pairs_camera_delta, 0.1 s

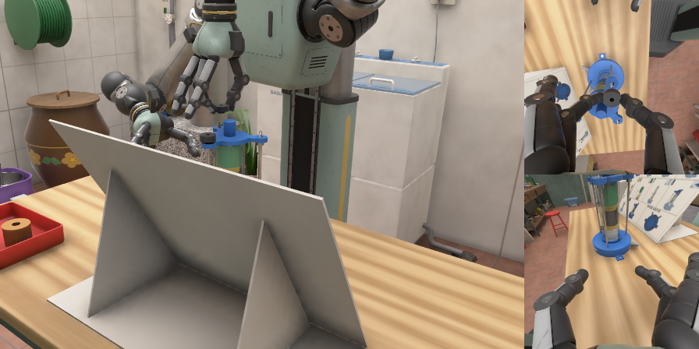R -186 -41 1075, 57 60 -57, -79 20 -58, 70, tips 0 -44 145, 23 103 129, 0 43 146, -23 102 129. L -75 -130 915, -1 93 36, 76 -22 62, 21, tips 0 20 145, 23 -82 144, 0 -18 146, -23 -86 142. Camera 438, 2 -94 -35

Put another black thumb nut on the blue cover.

R: position x=+0 y=+0 z=+0 grip=+1 thumb thumb_x=+0 thumb_y=-1 thumb_z=+0 index index_x=+0 index_y=+0 index_z=+0 middle middle_x=+0 middle_y=+0 middle_z=+0 ring ring_x=+0 ring_y=+0 ring_z=+0 | L: position x=-4 y=+7 z=+5 grip=-15 thumb thumb_x=+0 thumb_y=-11 thumb_z=-4 index index_x=+0 index_y=+0 index_z=+0 middle middle_x=+0 middle_y=+18 middle_z=-7 ring ring_x=+0 ring_y=-3 ring_z=-2
